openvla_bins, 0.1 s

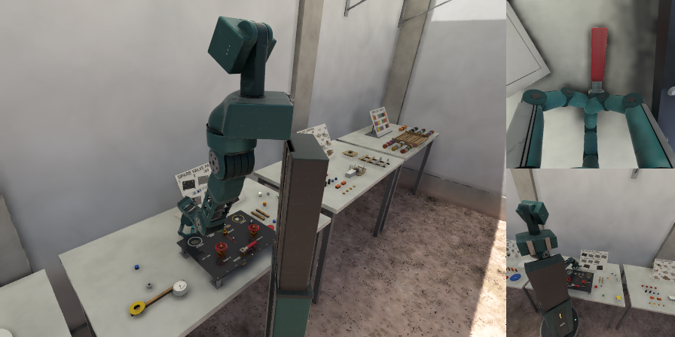R -312 346 1368, -4 91 41, 3 41 -91, 2, tips 0 -13 136, -1 0 132, -12 7 134. Base. Camera 899, 4 -91 -42

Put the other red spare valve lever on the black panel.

128 128 128 128 128 128 56 128 125 128 132 131 128 126 129 128 128 128 128
